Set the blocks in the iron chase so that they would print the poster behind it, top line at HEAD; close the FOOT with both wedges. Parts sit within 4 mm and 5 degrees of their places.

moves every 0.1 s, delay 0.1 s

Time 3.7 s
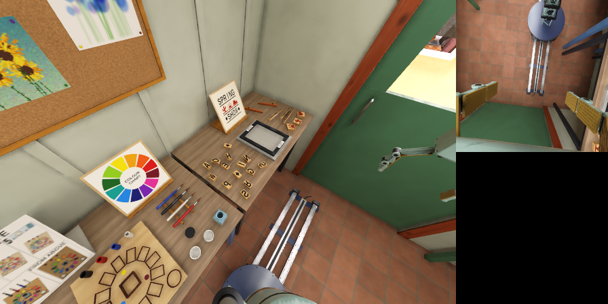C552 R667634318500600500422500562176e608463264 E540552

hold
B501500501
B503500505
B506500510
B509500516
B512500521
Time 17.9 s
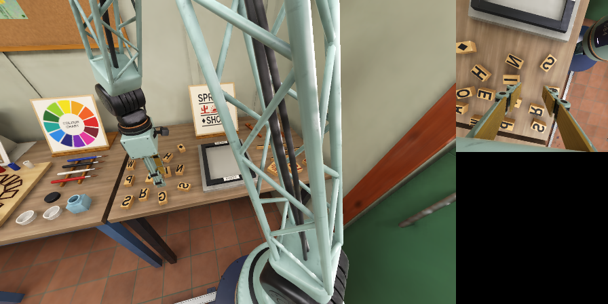C544 R425631348500600500533500405061e486456303 E471543

R501490495500499500500
R502482488500497500500
R503484481500496500500
R504494477500496500500
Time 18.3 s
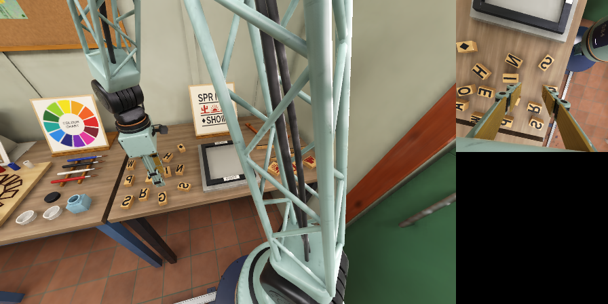C544 R426627346500600500535500406061e489454300 E471543

R505501474500496500500
R505505475499496500500
R502509484499497500500
R501511493499498500500
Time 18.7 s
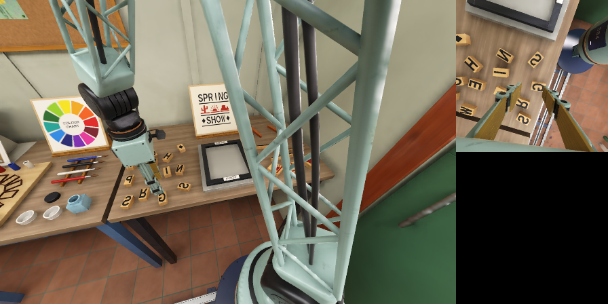C544 R428626335500600501540501408061e492451294 E471543

R500510498
R500508500
R501504500499500500500
hold
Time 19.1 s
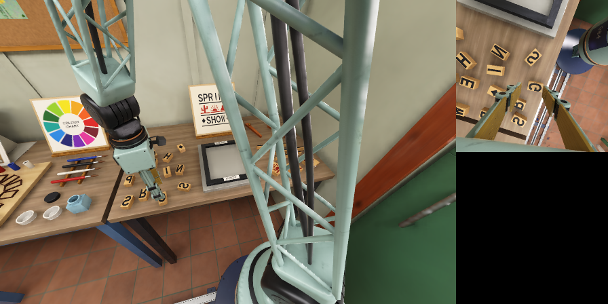C544 R428631333500600501542501409061e489453295 E471543

R500500500
hold
hold
hold
R502507498500502500500
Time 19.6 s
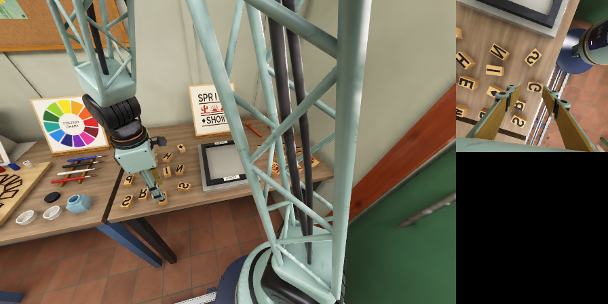C544 R428631333500600500542500409061e489453295 E471543

R504514495500503500500
R504514495500503500500
R503510496500502500500
R502509498
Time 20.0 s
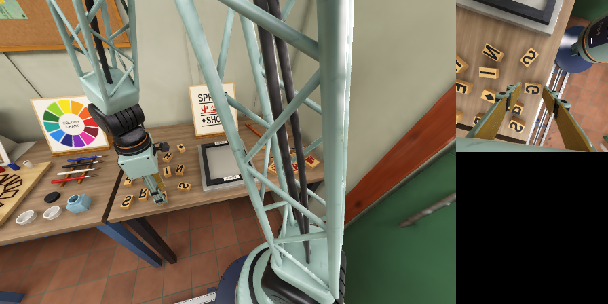C544 R430636331500600500538500408061e487454296 E471543

R501509499
R500506500
R499503501
R500502500
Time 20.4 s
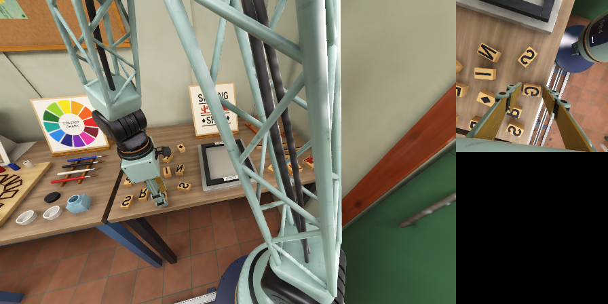C544 R430639331500600500538500408061e484455298 E471543

R500501500
hold
hold
R500500500500500500480
hold
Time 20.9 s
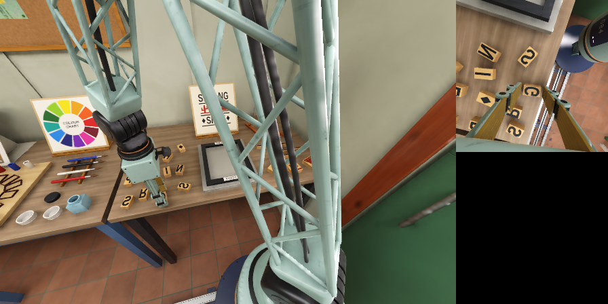C544 R430640331500600500538500408061e484455298 E471543

hold
hold
hold
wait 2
R500500500500500500490
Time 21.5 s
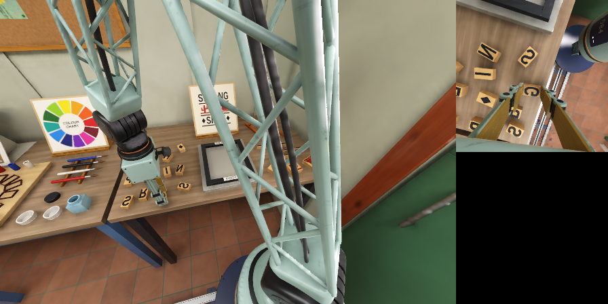C544 R430640331500600500538500408049e484455298 E471543

hold
hold
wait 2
R500490500
R501479501
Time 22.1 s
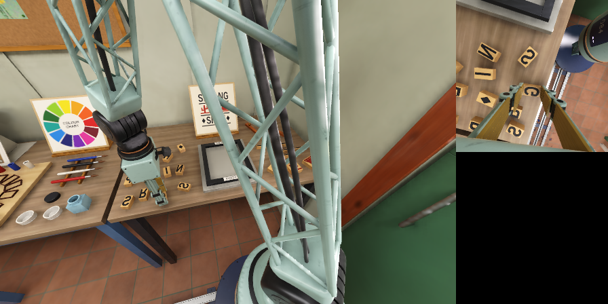C544 R430640331500600500538500408049e484455298 E471543

R504468505500501500500
R508463512500502500500
R516467525499502499500
R523477538500503499500
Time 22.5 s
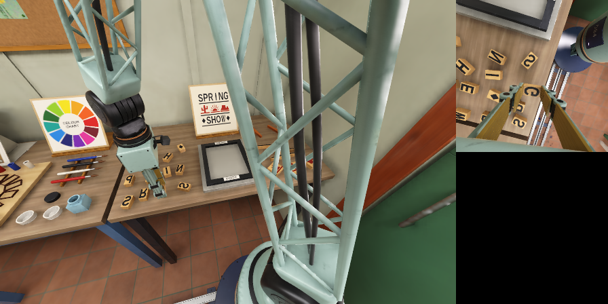C544 R432627334499600500537501407049e495451293 E471543

R528489546500503499500
R531495548501503499500
R531500549502503498500
R531501547503503497500
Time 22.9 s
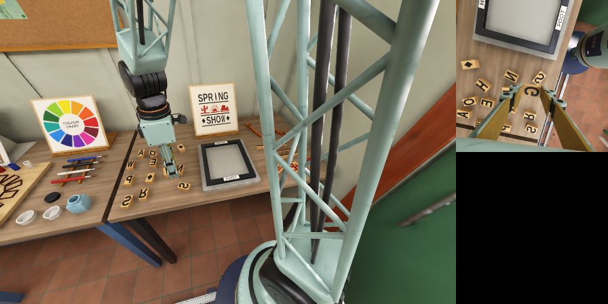C544 R443620352497600497533498406049e503450298 E471543

R530501547503503497500
R530502548
R531501548502502498500
R531501547502503498500
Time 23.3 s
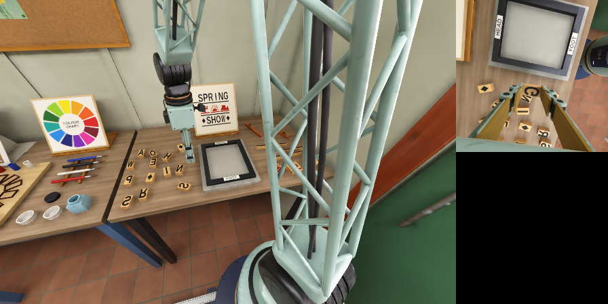C544 R455620373498600498530498405049e506451308 E471543

R528501544503503498500
R525502540503503498500
R521504531502503498500
R516507524502502498500
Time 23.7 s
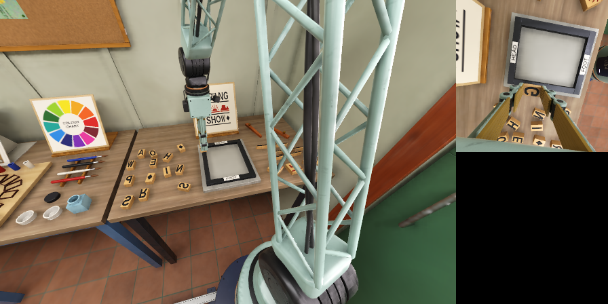C544 R467620392498600498525499403049e509454318 E471543

R509510515502502498500
R504512507
R501510502
R500507501
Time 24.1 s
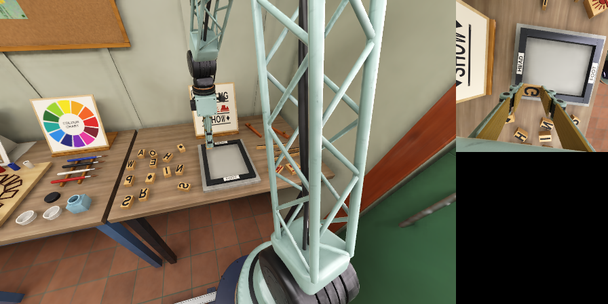C544 R472624399500600499522499403049e509456325 E471543

R500504500
hold
hold
hold
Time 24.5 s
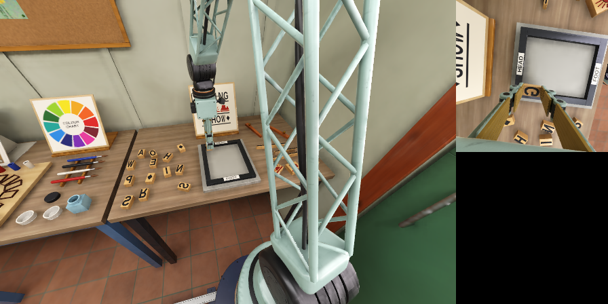C544 R472626399500600500523500403049e508457325 E471543

hold
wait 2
R498507504
R497513508500499500500
R497516507
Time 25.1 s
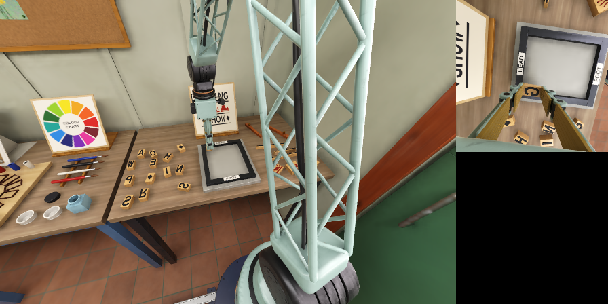C544 R471628400500600500523500403049e507457327 E471543

R499513502
R499510500
R499508499
R499505499
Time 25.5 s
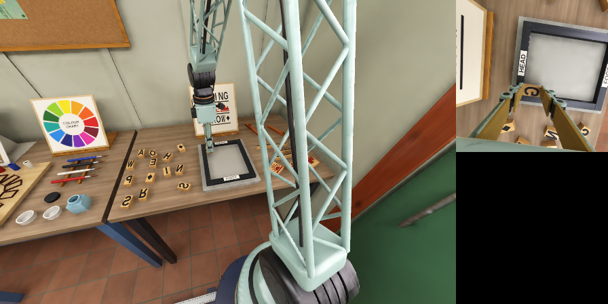C544 R470633402500600499523499403049e505460332 E471543

R500503500
hold
hold
R500500500500500500513
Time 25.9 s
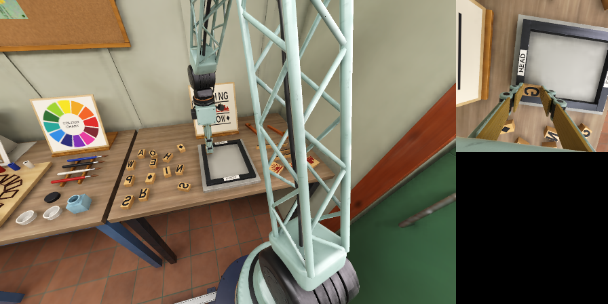C544 R470635401500600500523500403049e504461332 E471543

hold
hold
hold
R500499500
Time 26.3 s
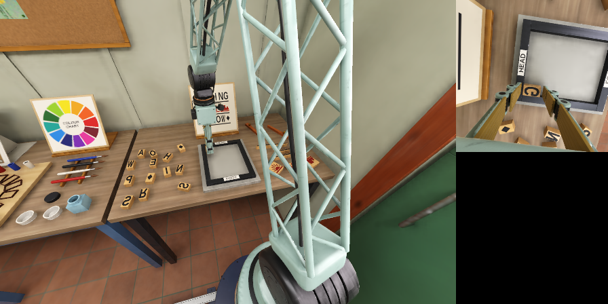C544 R470635401500600500523500403062e504461332 E471543

R500494500
R498488498
R491487491500502500500
R481490482500504500500
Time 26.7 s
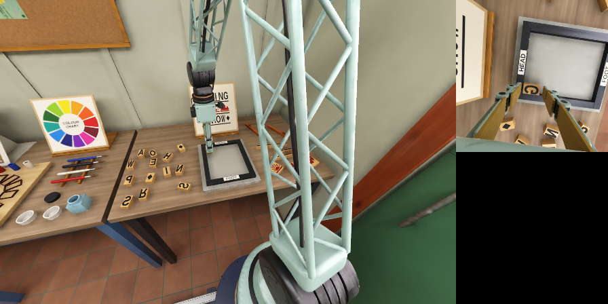C544 R469630400500600500522500402062e505459329 E471543

R472495473500505500500
R467498468500505500500
R465500466500506500500
R464500465499506500500
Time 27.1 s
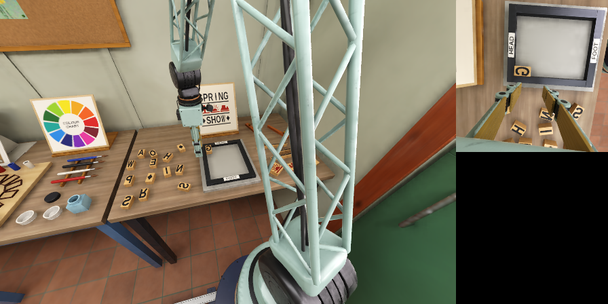C544 R457629388501600501515501401062e501457322 E471543

R465500466498506501500
R468501469498506502500
R474503475499506502500
R480506480499505502500
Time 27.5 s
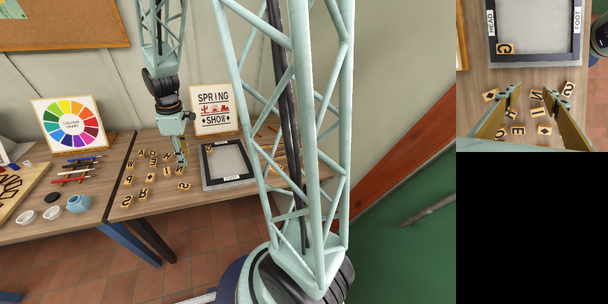C544 R443629374501600501506501400062e494456315 E471543

R488509488498504502500
R494511495498503502500
R498510499
R500508500
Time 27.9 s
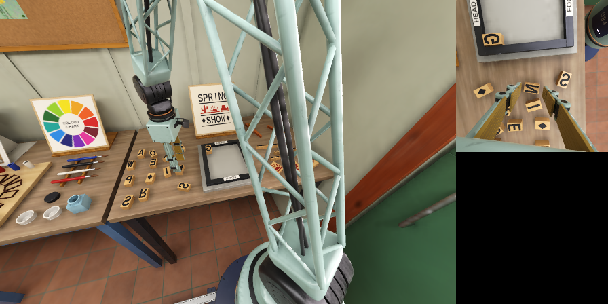C544 R438633369500600501500501400062e490457314 E471543

hold
hold
R500500500500500500500
hold
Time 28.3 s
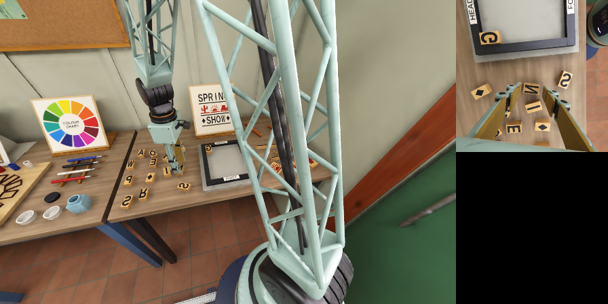C544 R439635369500600500500500400062e489458316 E471543

hold
R500503501
R500508501
R500511501
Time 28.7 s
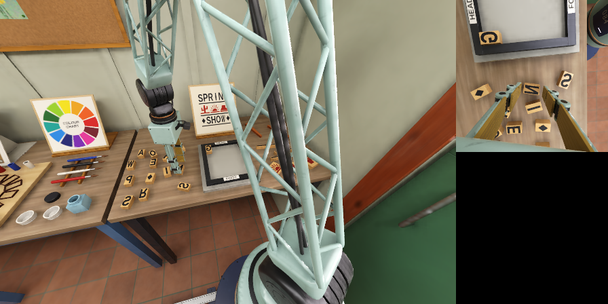C544 R438636370500600500500500400062e489458316 E471543

R500510500
R500507499
hold
R500500500
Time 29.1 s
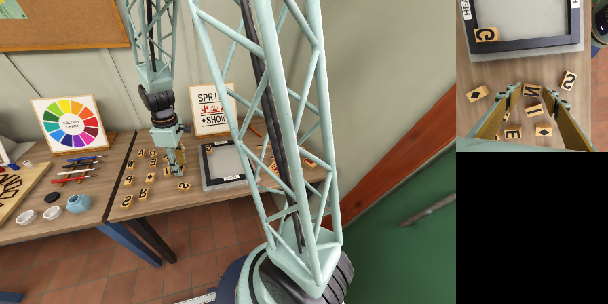C544 R438640370500600500500500400062e487460319 E471543

hold
R500500500500500500479
hold
hold
hold
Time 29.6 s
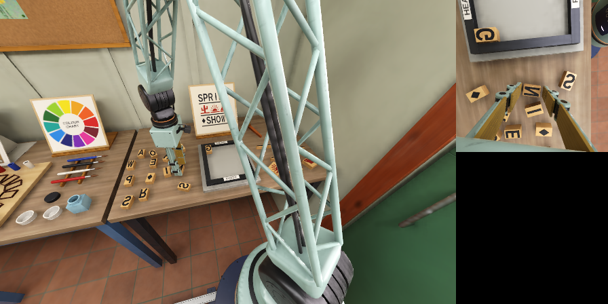C544 R438639370500600500500500400050e487460319 E471543

hold
hold
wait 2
R500490500
R501479501
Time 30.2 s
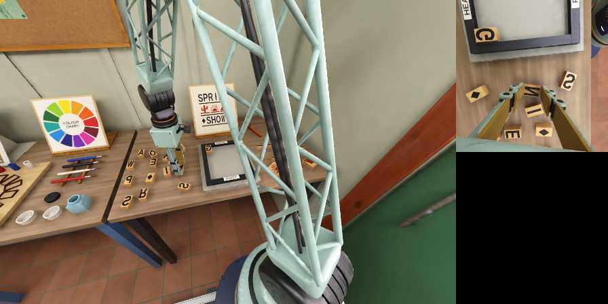C544 R439639369500600500500500400049e488459317 E471543

R506468505500498500500
R512464511500497500500
R523469518499496500500
R531481526499496499500
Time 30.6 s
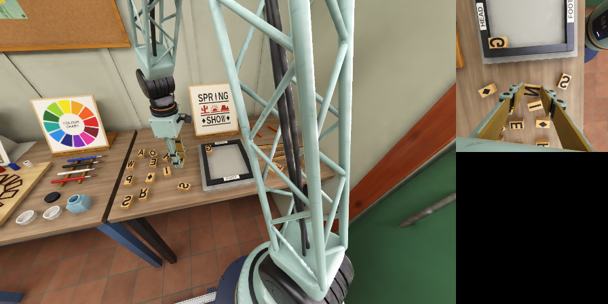C544 R441627372499600501503501400049e495455312 E471543

R536492531499495499500
R538497531500495498500
R539500532502495498500
R538501532502495498500
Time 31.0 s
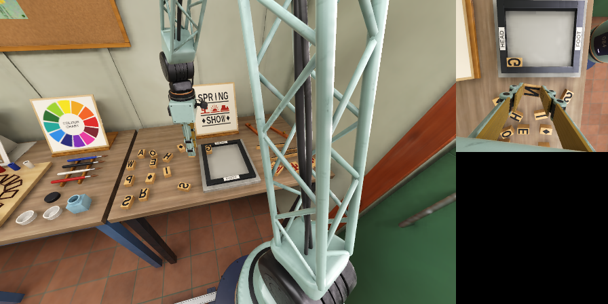C544 R456621384498600498510498401049e504454316 E471543

R537501531502495498500
R535502529501495498500
R529504523502495498500
R522507518502496498500
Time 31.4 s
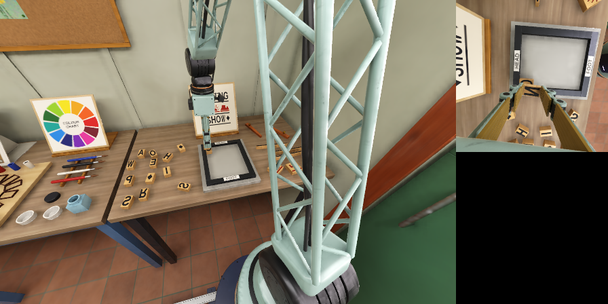C544 R471622398498600498518499402049e510455322 E471543

R514509510502497498500
R507511505501498498500
R502510502
R500508501
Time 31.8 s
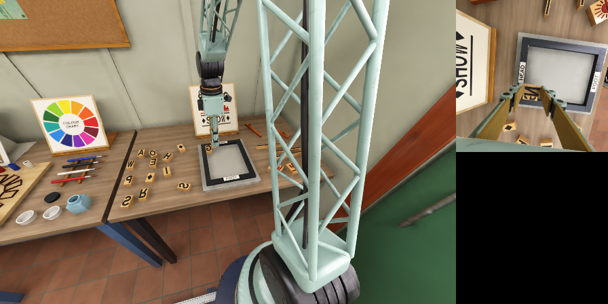C544 R478625403499600499523500403049e511457327 E471543

R500504500500499500500
hold
R500500500
hold
